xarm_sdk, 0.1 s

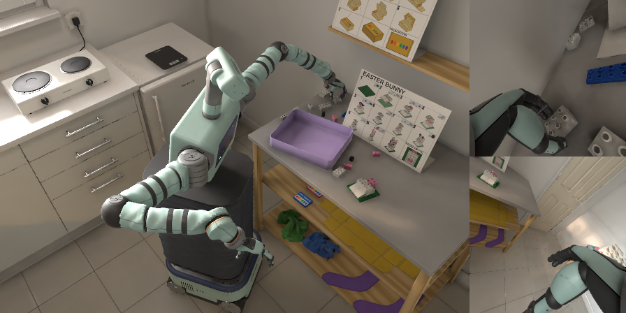R 378 -419 212, 0 0 -100, 99 17 0, 81, tips 13 -10 103, 18 89 104, 3 90 105. L 429 735 27, 0 0 -100, -84 -55 0, 41, tips 13 -12 105, 18 -64 105, 4 -65 106. Base. Camera 611 -1044 1298, -29 66 -70, 93 36 -5
right.set_servo_cartesian([378.5, -418.6, 212.5, -179.9, 0.0, 99.9])
right.set_gripper_position(850)
right.move_thumb(12.7, -10.5, 103.3)
right.move_index(17.8, 89.1, 104.2)
right.move_middle(3.4, 89.7, 105.2)
left.set_servo_cartesian([429.4, 734.8, 26.9, 179.8, -0.2, -56.6])
left.set_gripper_position(427)
left.move_thumb(12.8, -11.6, 104.6)
left.move_index(17.8, -64.5, 105.2)
left.move_middle(3.6, -65.0, 105.7)
base.move(0.0, 0.0, 0.0)

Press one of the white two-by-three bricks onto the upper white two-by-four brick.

right.set_servo_cartesian([378.4, -418.8, 212.5, -179.9, 0.0, 99.9])
right.move_thumb(12.6, -10.3, 103.3)
right.move_index(17.8, 89.0, 104.3)
right.move_middle(3.4, 89.6, 105.3)
left.set_servo_cartesian([429.7, 734.8, 20.5, 180.1, -0.1, -56.9])
left.set_gripper_position(339)
left.move_thumb(12.8, -15.6, 104.6)
left.move_index(17.8, -59.5, 105.2)
left.move_middle(3.6, -59.6, 105.6)
base.move(0.1, 0.1, 0.0)
